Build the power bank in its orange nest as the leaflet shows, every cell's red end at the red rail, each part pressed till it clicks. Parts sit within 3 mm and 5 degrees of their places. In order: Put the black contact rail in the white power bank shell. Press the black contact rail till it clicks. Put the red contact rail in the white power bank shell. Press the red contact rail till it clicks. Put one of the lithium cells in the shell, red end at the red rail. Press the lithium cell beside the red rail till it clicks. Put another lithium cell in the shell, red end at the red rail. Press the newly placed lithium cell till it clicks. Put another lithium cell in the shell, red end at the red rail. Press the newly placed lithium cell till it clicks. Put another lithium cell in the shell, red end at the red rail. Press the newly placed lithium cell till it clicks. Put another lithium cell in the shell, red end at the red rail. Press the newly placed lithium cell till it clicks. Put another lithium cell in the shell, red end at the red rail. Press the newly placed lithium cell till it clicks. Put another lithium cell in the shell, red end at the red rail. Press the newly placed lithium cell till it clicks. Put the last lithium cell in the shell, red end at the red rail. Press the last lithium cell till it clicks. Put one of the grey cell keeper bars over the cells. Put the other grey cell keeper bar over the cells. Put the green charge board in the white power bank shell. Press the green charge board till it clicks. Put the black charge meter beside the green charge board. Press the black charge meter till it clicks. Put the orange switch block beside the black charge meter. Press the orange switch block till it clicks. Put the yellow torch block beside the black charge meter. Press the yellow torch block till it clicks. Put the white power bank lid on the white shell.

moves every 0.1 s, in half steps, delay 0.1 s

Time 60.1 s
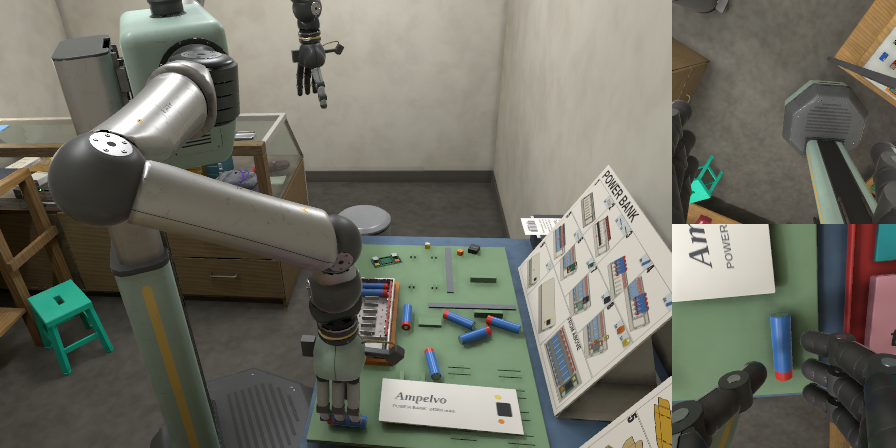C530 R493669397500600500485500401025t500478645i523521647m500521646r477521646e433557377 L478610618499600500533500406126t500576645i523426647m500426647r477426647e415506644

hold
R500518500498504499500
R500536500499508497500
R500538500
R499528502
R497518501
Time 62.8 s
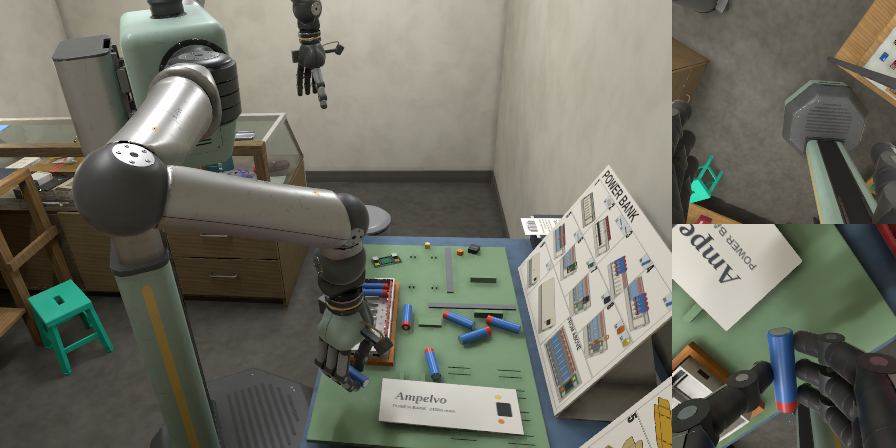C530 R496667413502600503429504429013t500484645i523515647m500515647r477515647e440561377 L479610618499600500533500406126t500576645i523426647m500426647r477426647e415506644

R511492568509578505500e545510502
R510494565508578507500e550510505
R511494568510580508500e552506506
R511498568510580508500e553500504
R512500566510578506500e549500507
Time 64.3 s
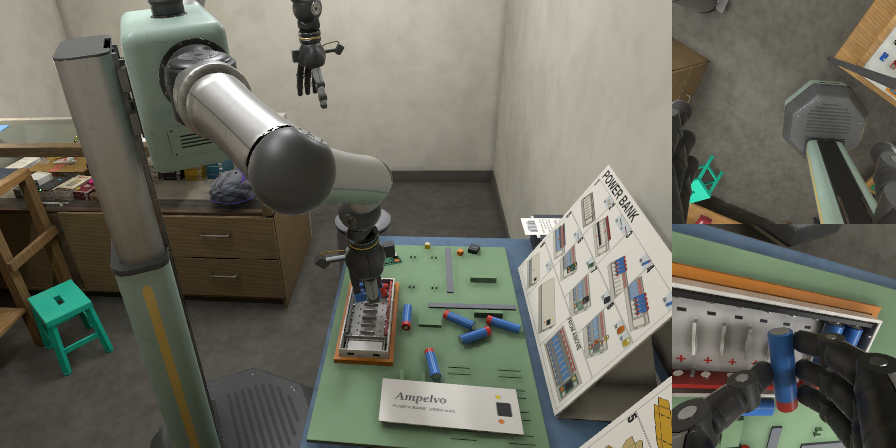C530 R506669467505597523483478596013t500484645i523515647m500515647r477515647e485563388 L479610618499600500533500406126t500576645i523426647m500426647r477426647e415506644

R503502524504528509500
R501500510503514504500
R499498502
hold
hold
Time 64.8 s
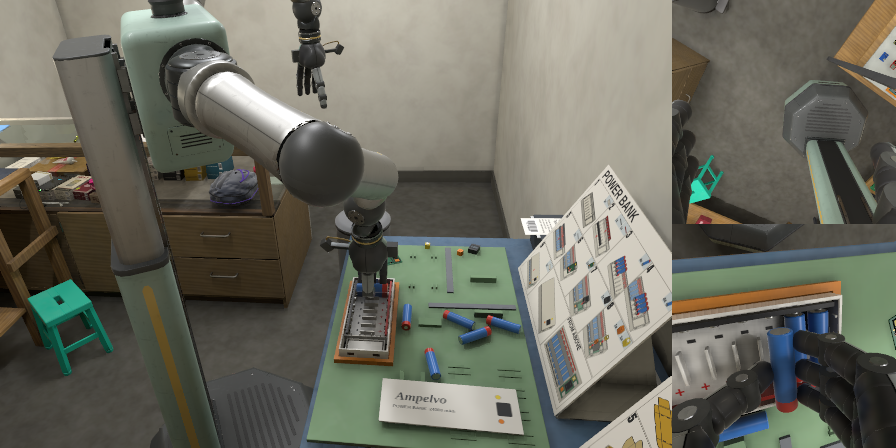C530 R508670475503597526515474595013t500484645i523515647m500515647r477515647e491564392 L478610618499600500533500406126t500576645i523426647m500426647r477426647e415506644

R497504498501498498500
R495512497501496498500
R495516497
R497514501
R499510502
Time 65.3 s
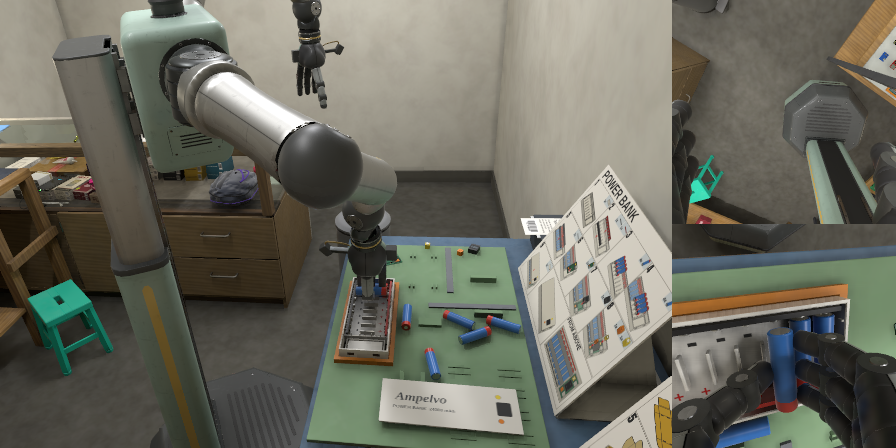C530 R507672474504596526513474596013t500484645i523515647m500515647r477515647e491564392 L478610618499600500533500406126t500576645i523426647m500426647r477426647e415506644

R497506501
hold
hold
R498498499
hold
Rt500507498i500495498m500496499r500495499
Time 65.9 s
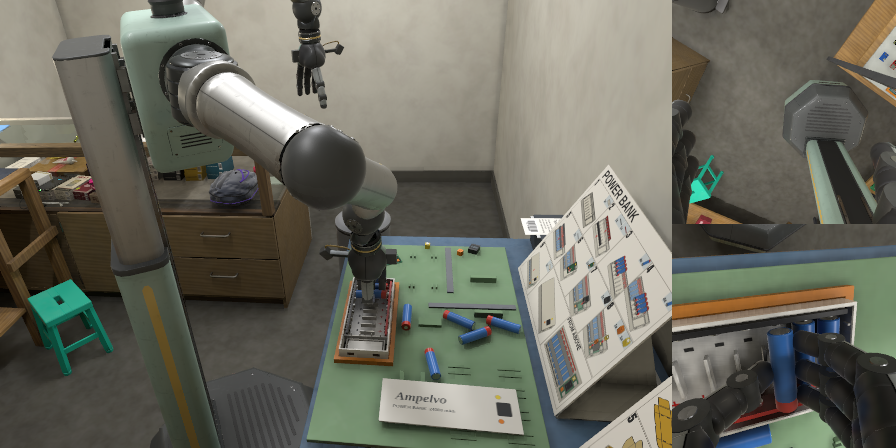C530 R507674474504596526513474596013t500484645i523515647m500515647r477515647e492565392 L478610618499600500533500406126t500576645i523426647m500426647r477426647e415506644

Rt500502499i500498499m500499499r500498499
R497500501t500499500i500501500m500501500r500501500
hold
R498500499i500501500m500501500r500501500
Rt500499500i500501500m500501500r500501500
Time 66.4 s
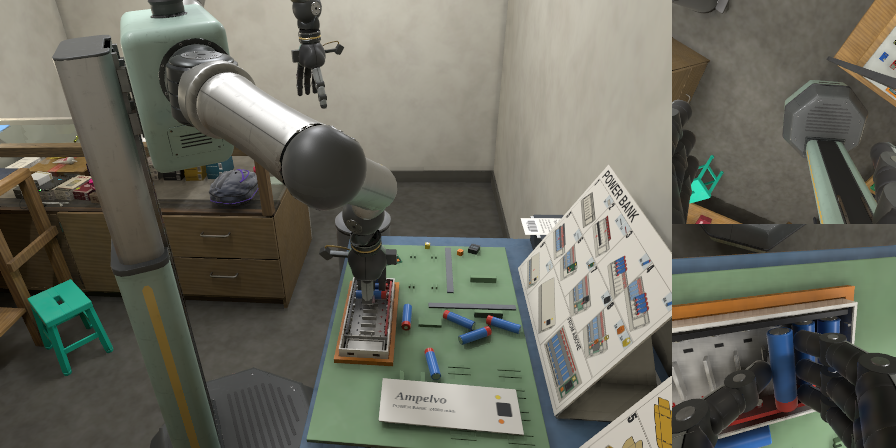C530 R507674474504596526513474596016t500482645i523516647m500516647r477516647e492565392 L478610618499600500533500406126t500576645i523426647m500426647r477426647e415506644

R497496501t500497500i500503500m500503500r500503500
R500484504t500496500i500504500m500504500r500504500
R501474510i500504500
R500480516498502499500
R499492522
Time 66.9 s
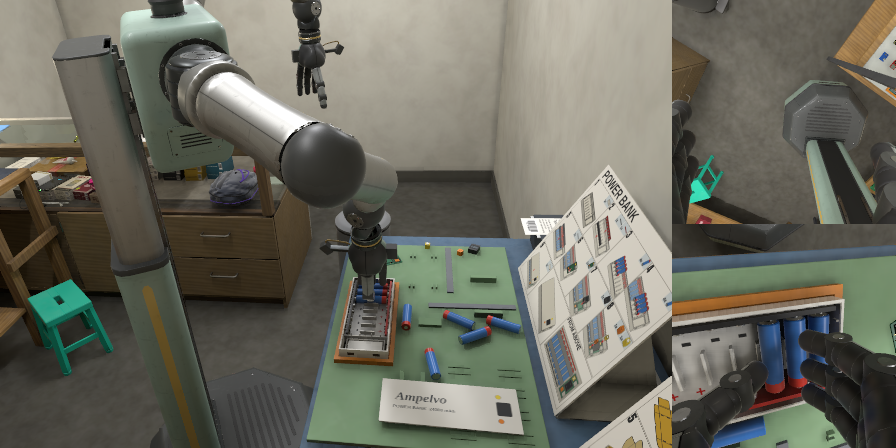C530 R508671476504596526514474595024t500479645i523520647m500520647r477520647e492564392 L478610618499600500533500406126t500576645i523426647m500426647r477426647e415506644

R501498519
R500500512
R500506504500502500500
R500514500
R498514499
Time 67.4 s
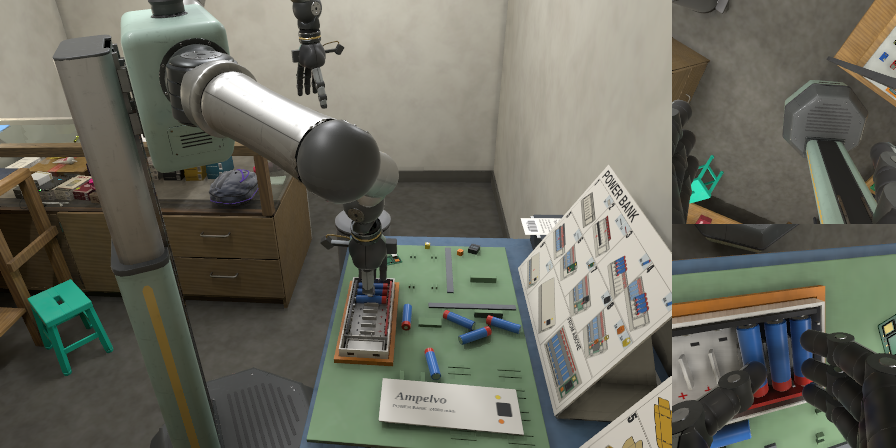C530 R508672479504597525515474595024t500478645i523521647m500521647r477521647e496565396 L478610618499600500533500406126t500576645i523426647m500426647r477426647e415506644

R498512499
R499510502
Rt500496502
hold
Rt500495503
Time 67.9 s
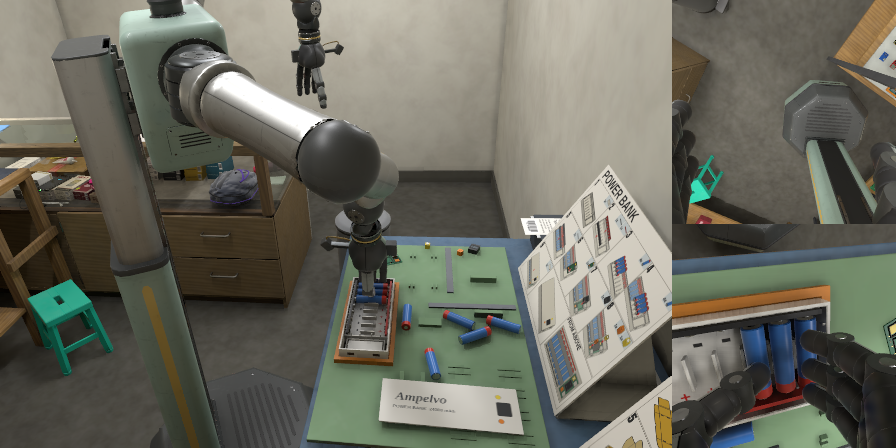C530 R508672479504597524515475596022t500481643i523521647m500521647r477521647e497565396 L478610618499600500533500406126t500576645i523426647m500426647r477426647e415506644

R502506501502500501500t500494503
R513488493499504502500
R532468483498512503500t500494503
R554464468494522506500t500498501
R573472456489530508500t500501500
R582484452487532507500t500502499
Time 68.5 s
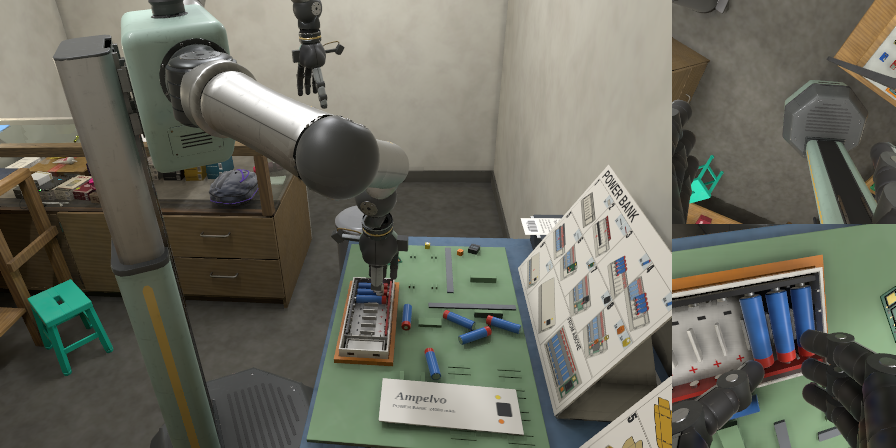C530 R515667475503598522524478595027t500475646i523521647m500521647r477521647e496563395 L479610618499600500533500406126t500576645i523426647m500426647r477426647e415506644

R583492452487532507500
R584502451484532507500
R584506451484532507500
R577512456485530506500
R567514462486526501500
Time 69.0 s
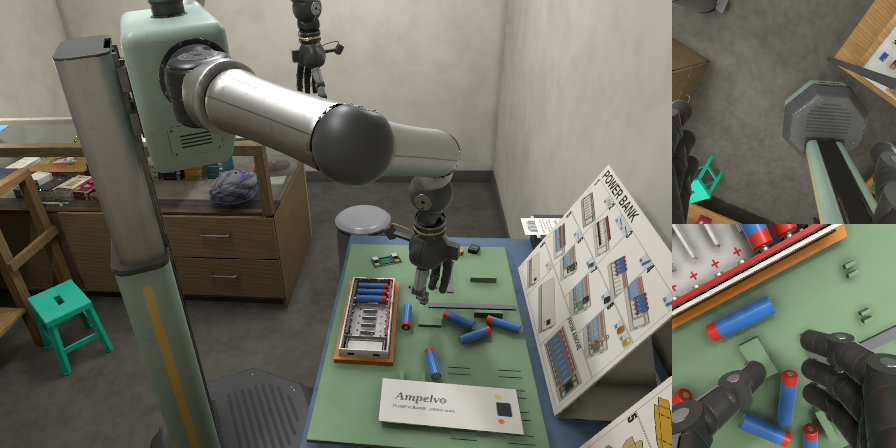C530 R538666462501600508553492585025t500477645i523521647m500521647r477521647e502561400 L479610618499600500533500406126t500576645i523426647m500426647r477426647e415506644

R548510472488520500500
R526504482493512501500
R512500491
hold
hold
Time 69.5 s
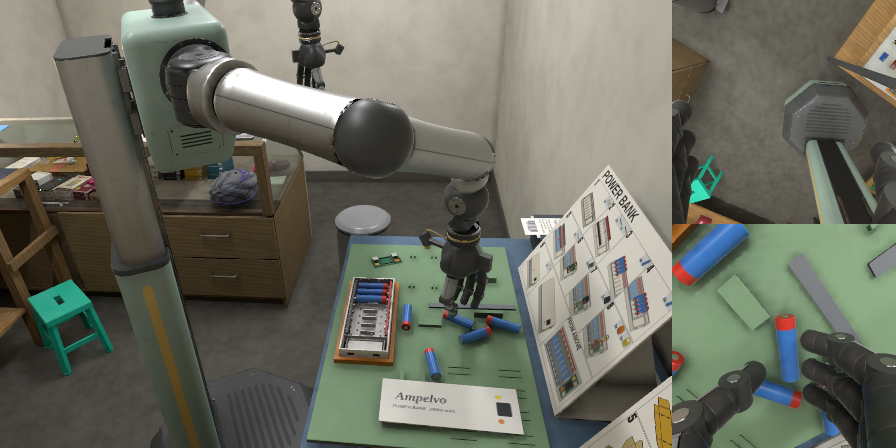C530 R550669455500600500566500576025t500477645i523521647m500521647r477521647e507562406 L479610618499600500533500406126t500576645i523426647m500426647r477426647e415506644

hold
R499520502499498497500
R499540502e515512518
R497540501
R497526501498500499500
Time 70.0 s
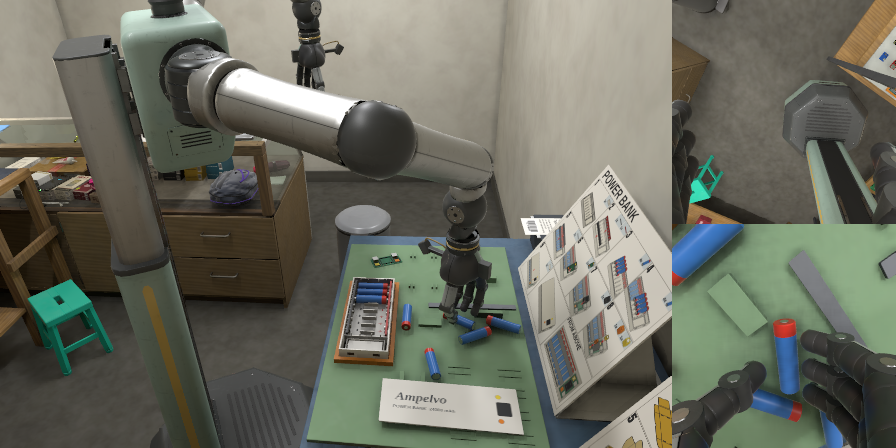C530 R550674455500600500565500576025t500477645i523521647m500521647r477521647e508563407 L478610618499600500533500406126t500576645i523426647m500426647r477426647e415506644

R498518499
R500510500
hold
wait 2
R496500500t500505500i500496500m500496500r500496500
R495502502501500498500t500506500i500494500m500495500r500494500
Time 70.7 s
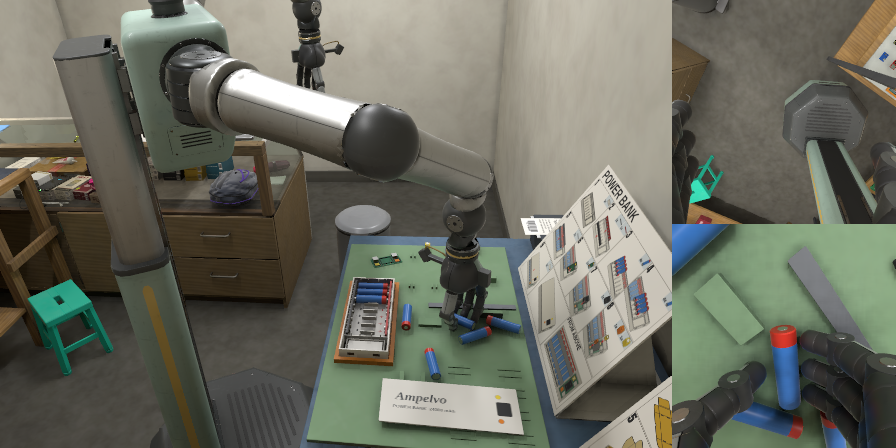C530 R550678455501600499565500576025t500477645i523521647m500521647r477521647e510565409 L478610618499600500533500406126t500576645i523426647m500426647r477426647e415506644

Rt500506500m500495500
Rt500506500i500494500m500495500r500494500
Rt500502499i500498499m500499499r500498499
R497500498t500505498i500497499m500498499r500497499
R498486499t500509496i500496498m500496498r500496498
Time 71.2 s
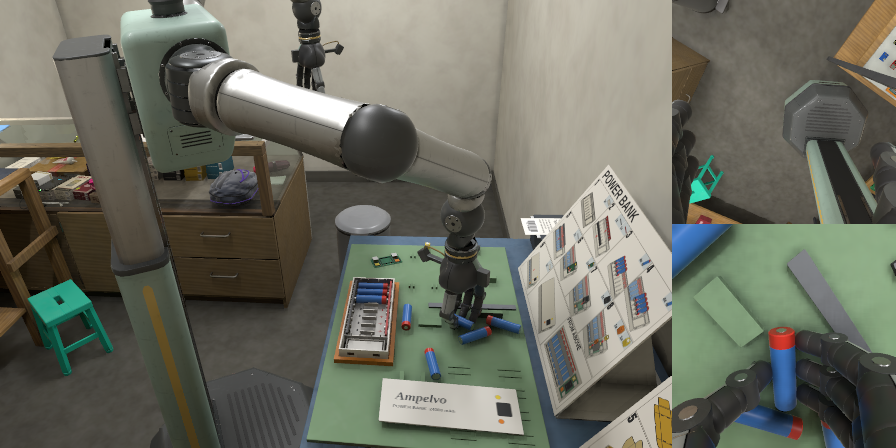C530 R550678456502600500565499576015t500483646i523517647m500516647r477515647e509565408 L478610618499600500533500406126t500576645i523426647m500426647r477426647e415506644

R497468501500496500500t500511496i500494498m500494498r500494498
R492456502501484498500
R484454505503470499500m500494498r500494498
R476466507503448499500
R472480510504430497500
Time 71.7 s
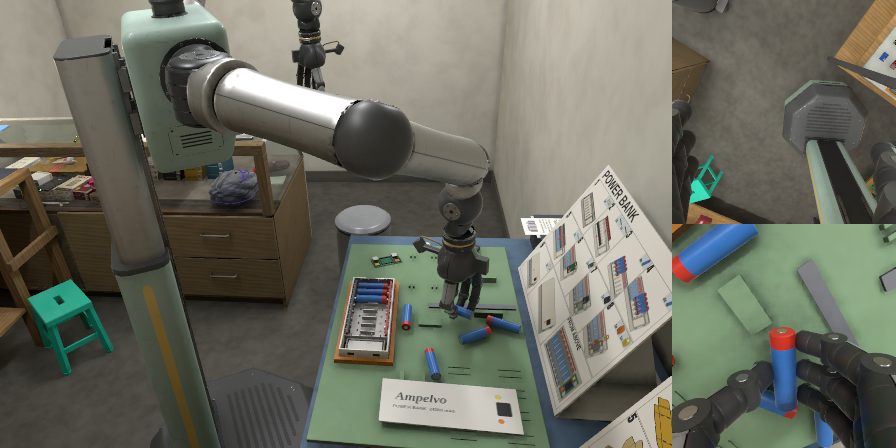C530 R549672456502600500558499581014t500484645i523516647m500516646r477515647e506562405 L479610618499600500533500406126t500576645i523426647m500426647r477426647e415506644

R468492508505424496500e487492486
R467494509505422496500e485490485
R467492509505422496500e482494483
R467492509506422494500e484496484
R466492511506420494500
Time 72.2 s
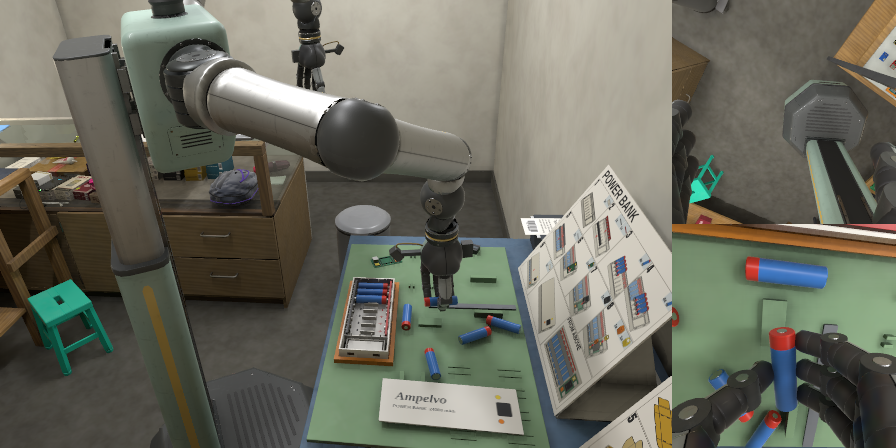C530 R540668458503600506490494599014t500484645i523516647m500516646r477515647e502560400 L478610618499600500533500406126t500576645i523426647m500426647r477426647e415506644

R466492511504422493500
R466496508505424491500
R467496509505424491500
R467498509503422490500
R467498509504420489500
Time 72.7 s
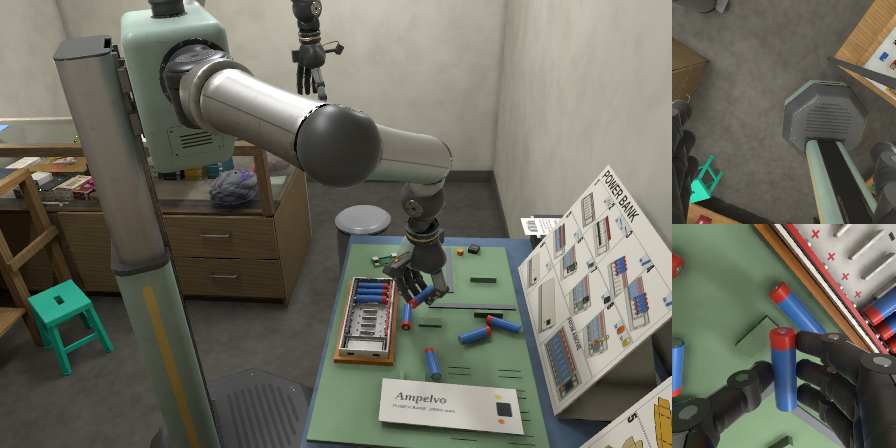C530 R532666461503599513426494567014t500484645i523516647m500516646r477515647e496560395 L478610618499600500533500406126t500576645i523426647m500426647r477426647e415506644

R466498508509422489500
R467498509510424490500
R467502509509422489500
R467504509508422486500
R467504509506424485500
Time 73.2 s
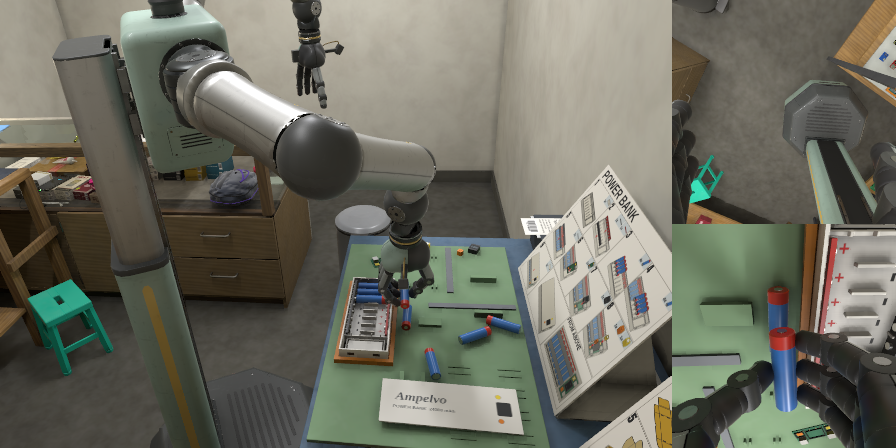C530 R524666463501598520400500507014t500484645i523516647m500516646r477515647e490561391 L478610618499600500533500406126t500576645i523426647m500426647r477426647e415506644

R467504509505424482500
R467504509505424482500
R467504509503424481500
R466504511501424478500
R465506510502426476500
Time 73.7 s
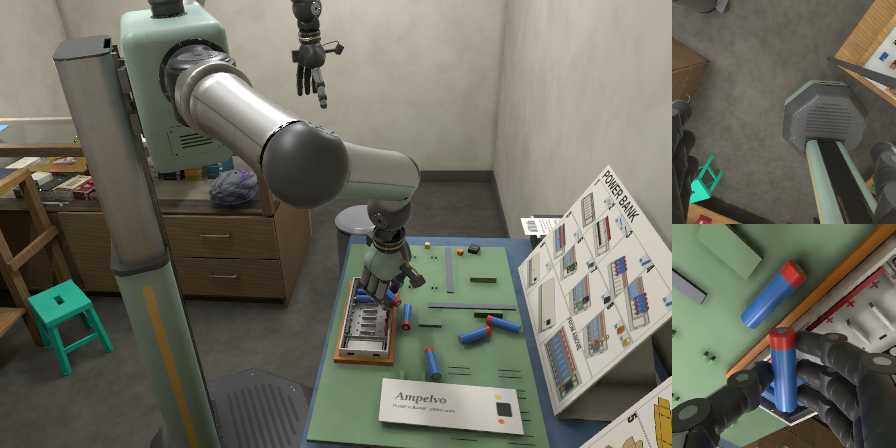C530 R515668466499597525426517435014t500484645i523516647m500516646r477515647e487562389 L478610618499600500533500406126t500576645i523426647m500426647r477426647e415506644

R467506509501432478500
R471504507498438478500
R481502505498454483500
R486500504499472490500
R492500502500488496500
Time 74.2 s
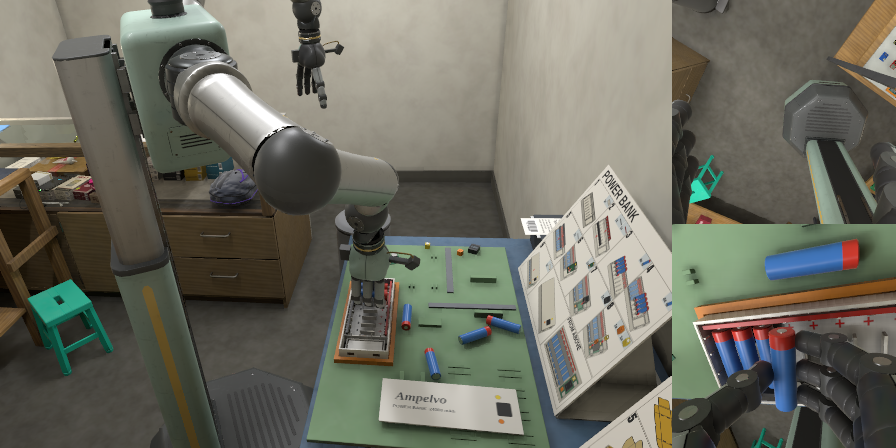C530 R508670468503597526479526406014t500484645i523516647m500516646r477515647e485563388 L478610618499600500533500406126t500576645i523426647m500426647r477426647e415506644

hold
hold
hold
R498504499500496500500
R498512499498494499500
R497516501r500493497
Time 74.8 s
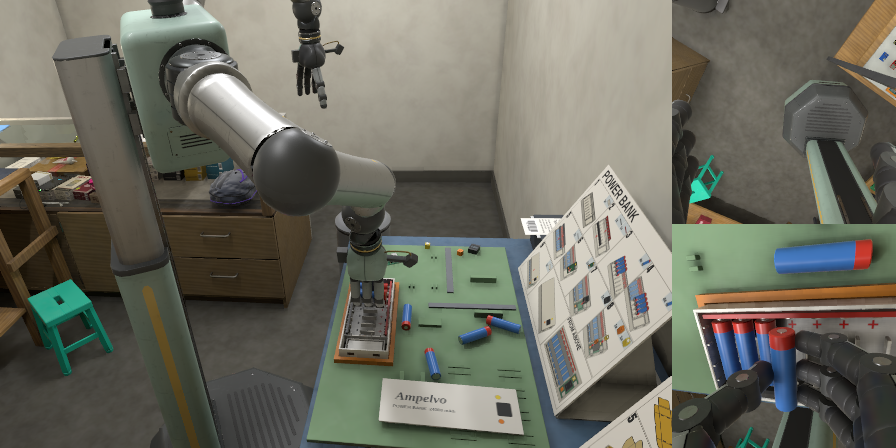C530 R507671469503597526486526404014t500484645i523516647m500516646r477515647e484564388 L478610618499600500533500406126t500576645i523426647m500426647r477426647e415506644

R499514502500498500500
R498510499
R498506499
hold
hold
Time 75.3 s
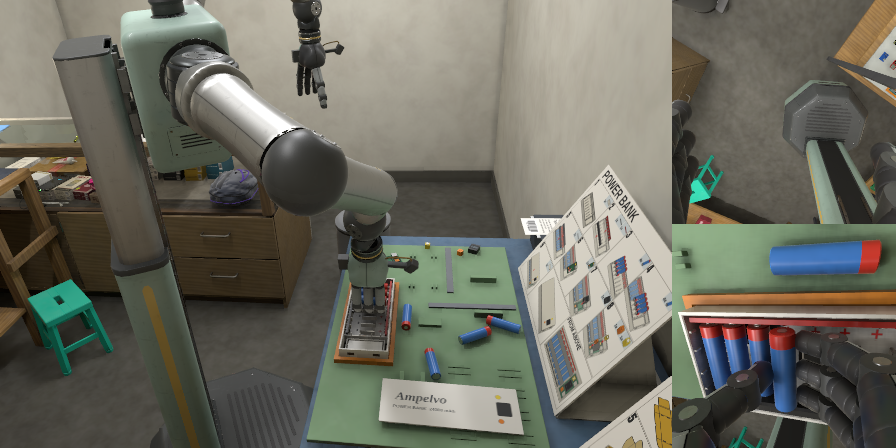C530 R507674469503597525488526404013t500484645i523516647m500516646r477515646e486564389 L479610618499600500533500406126t500576645i523426647m500426647r477426647e415506644

hold
R497500501t500505498i500497499m500497499r500497499
Rt500501500i500499500m500499500r500499500
Rt500499500i500501500m500501500r500501500
Rt500499500i500501500
Rt500498500i500501500m500501500r500501500
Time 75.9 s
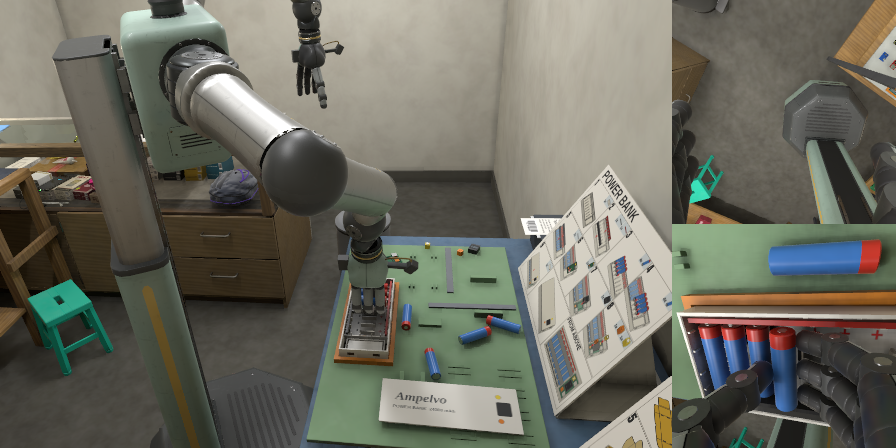C530 R507674469503597525488526404016t500483645i523518647m500517647r477516647e486565389 L478610618499600500533500406126t500576645i523426647m500426647r477426647e415506644

R499498502i500501500m500501500
R496486507t500495500i500504499m500504499r500504499
R495474513t500494500
R494478519501502498500t500496500i500502500m500502500r500503500
R494492524500504500500
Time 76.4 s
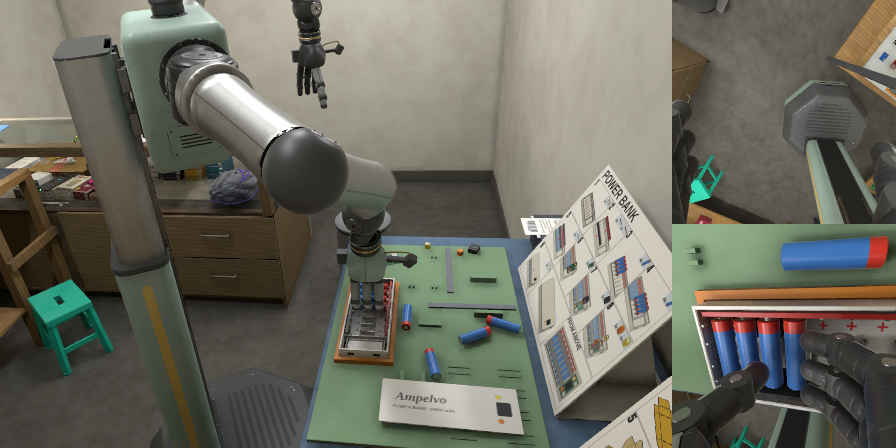C530 R507672470503597526488526404022t500480645i523521646m500520646r477519646e487564389 L479610618499600500533500406126t500576645i523426647m500426647r477426647e415506644

R494498519500504500500i500499500
R495500513i500499500
R497508505
R497514501
R498512499
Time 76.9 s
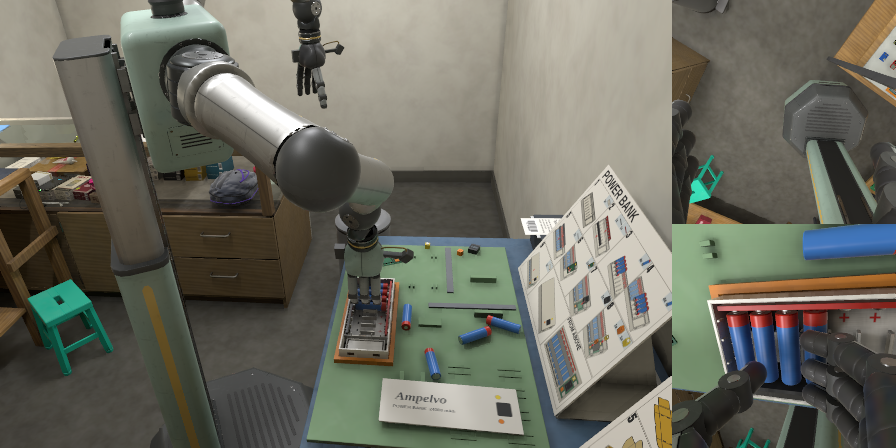C530 R506672474504597526486526404025t500478645i523520646m500520646r477521647e490565391 L478610618499600500533500406126t500576645i523426647m500426647r477426647e415506644

R498510499
hold
R499510502i500502501m500502501r500502501
Ri500503501
Rm500503502r500503502
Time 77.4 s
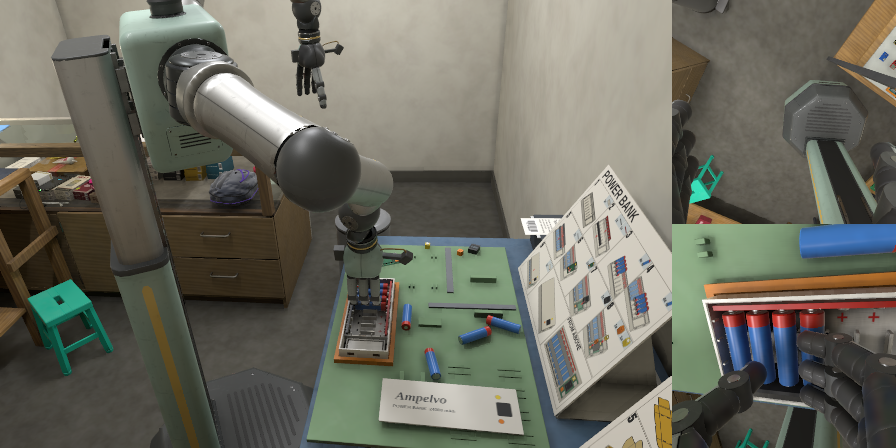C530 R505673474504597525486525404023t500478645i523518646m500519646r477519646e491565392 L478610618499600500533500406126t500576645i523426647m500426647r477426647e415506644

R502506501502502501500i500504502
R507488495503512499500m500504502r500504502
R516470488504526500500i500504502
R527468481505546503500i500501500m500501500r500501500
R537478475505564503500i500499499m500499499r500499499
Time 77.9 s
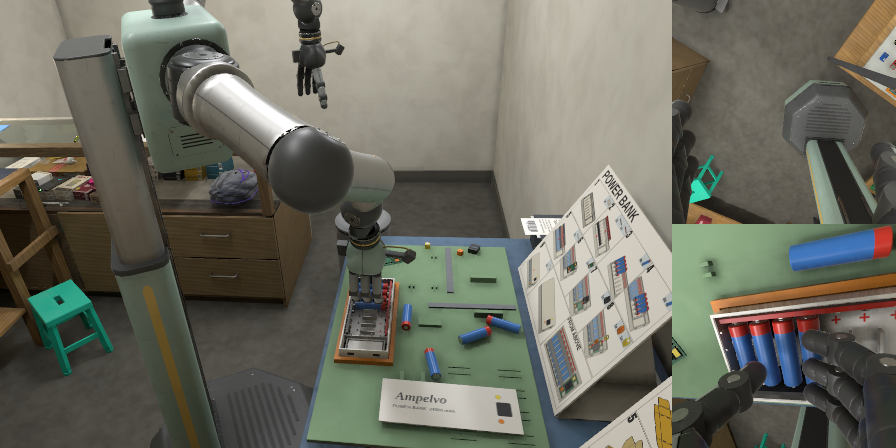C530 R508669473507596526473527408026t500478645i523522648m500522647r477522648e488564390 L479610618499600500533500406126t500576645i523426647m500426647r477426647e415506644

R544486470507574504500
R547488469506576506500
R546490471505572507500
R548490472503574506500
R546492471502576508500
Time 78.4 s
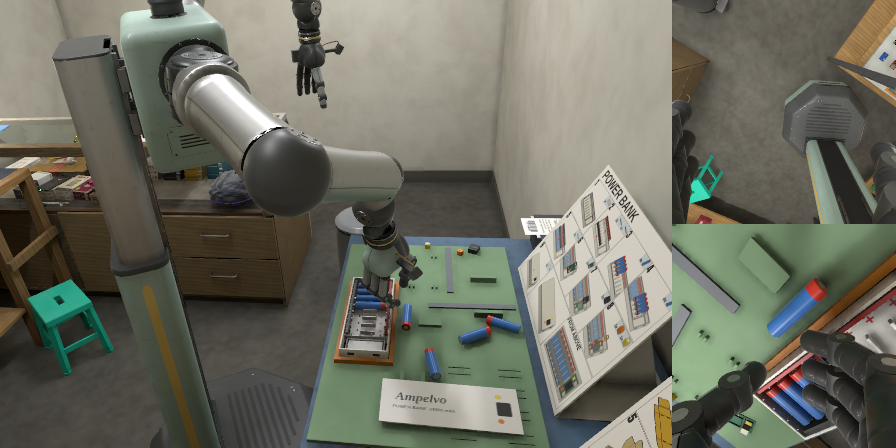C530 R521666465518596522420527447025t500478645i523521646m500521646r477521647e482563386 L478610618499600500533500406126t500576645i523426647m500426647r477426647e415506644

R545494472504574509500
R546496471506574510500
R546500471505574512500e527496513
R546502471507572513500e531492517
R548502472506574515500
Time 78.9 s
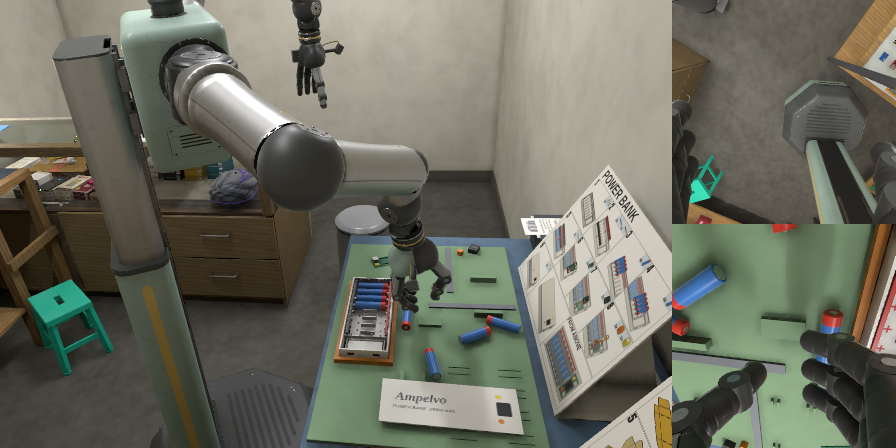C530 R534665457521597513403519512025t500478645i523521646m500521646r477521647e485562388 L478610618499600500533500406126t500576645i523426647m500426647r477426647e415506644

R549504470503574515500
R546508471503572515500
R548508472500572516500
R546508471499572518500
R544508474499566518500
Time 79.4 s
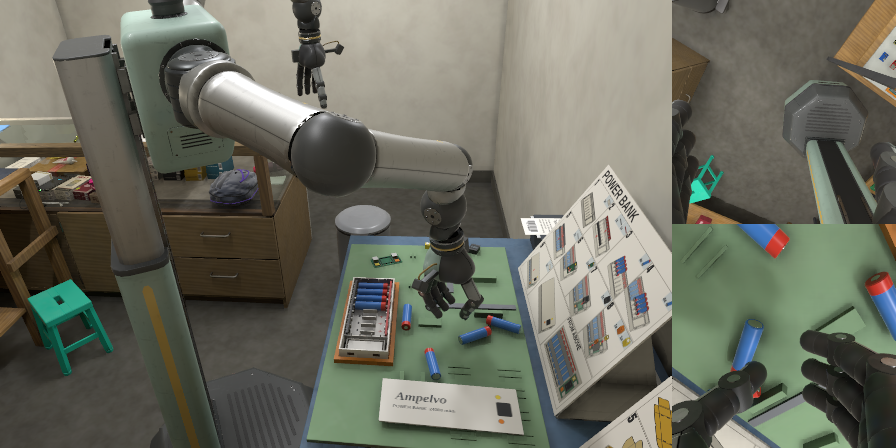C530 R546667449513599505426506567025t500478645i523521646m500521646r477521647e495562394 L478610618499600500533500406126t500576645i523426647m500426647r477426647e415506644

R538508477498558517500
R528504483498542512500
R515502490498526508500
R505500496498512503500
R501498498
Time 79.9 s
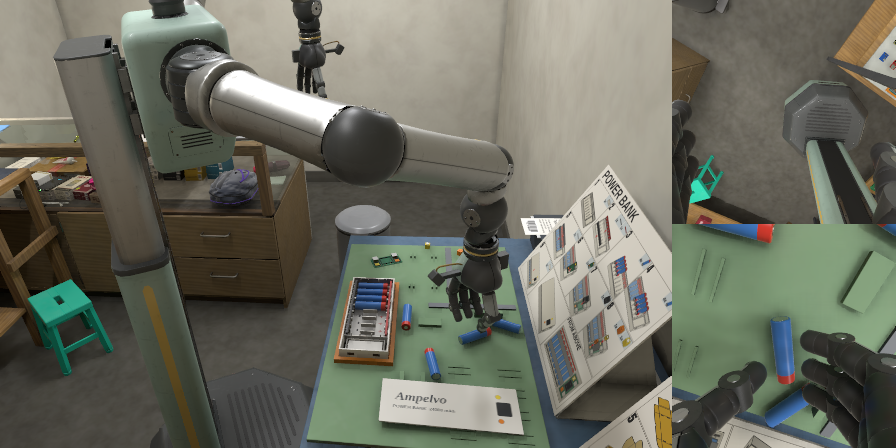C530 R555669444500600501464500593025t500478645i523521646m500521646r477521647e504563402 L479610618499600500533500406126t500576645i523426647m500426647r477426647e415506644

hold
hold
R498518503500496500500
R498536503499494502500
R498536503
R499524502
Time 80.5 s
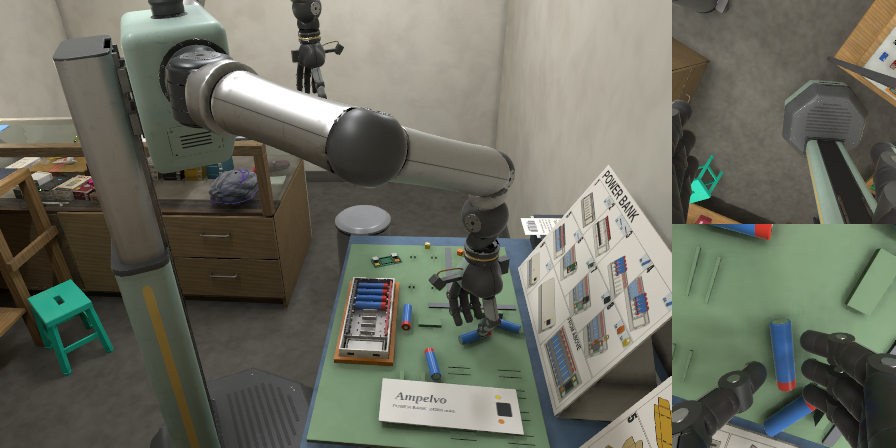C530 R555673444499600500464500593025t500478645i523521646m500521646r477521647e506564404 L478610618499600500533500406126t500576645i523426647m500426647r477426647e415506644

R498516499
R497510501
hold
hold
hold
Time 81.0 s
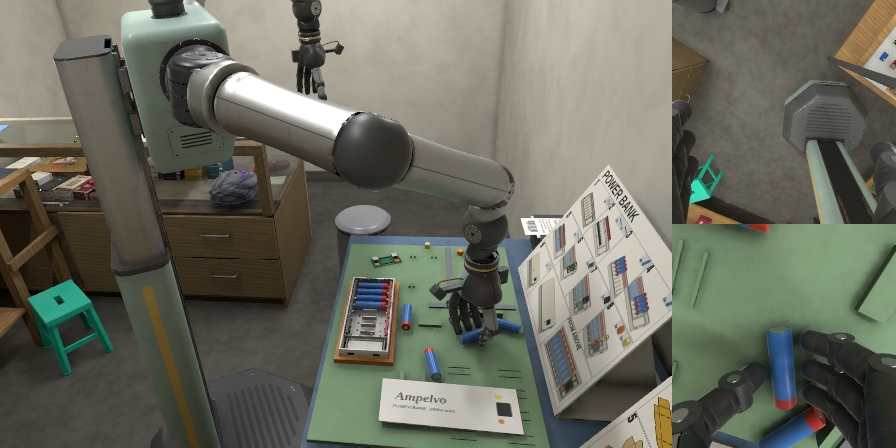C530 R555678444499600500463500593025t500478645i523521646m500521646r477521647e507566405 L478610618499600500533500406126t500576645i523426647m500426647r477426647e415506644

R496500500t500503500i500497500m500497500r500497500
R496502500500502500500t500505500i500495500m500495500r500495500
hold
Rt500505500i500495500m500495500r500495500
Rt500505500i500495500m500495500r500495500
R497496501t500502500i500499500m500499500r500499500
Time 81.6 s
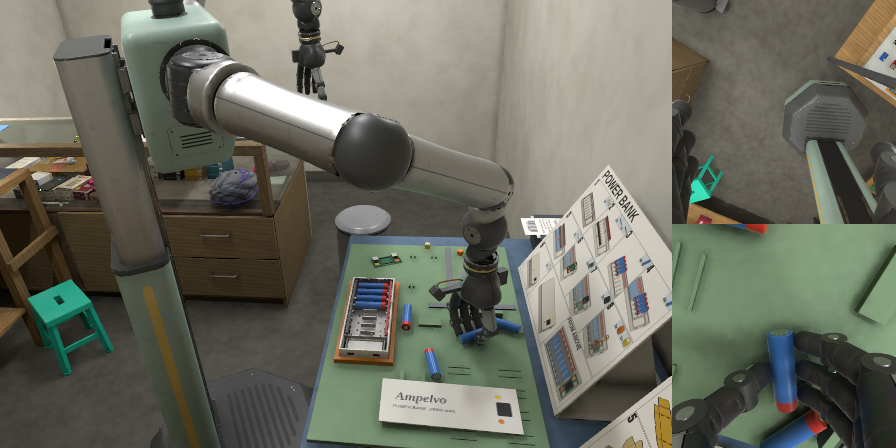C530 R555678444499600500464500593016t500482645i523516647m500516647r477516647e507566405 L478610618499600500533500406126t500576645i523426647m500426647r477426647e415506644

R497482501t500506498i500498499m500498499r500498499
R495466502t500510495i500497498m500497498r500496498e497482496
R477454508503506499500t500511495i500496498m500496498
R456450517505514498500t500511496i500494498m500494498r500494498
R428460527510522499500m500493498r500493498
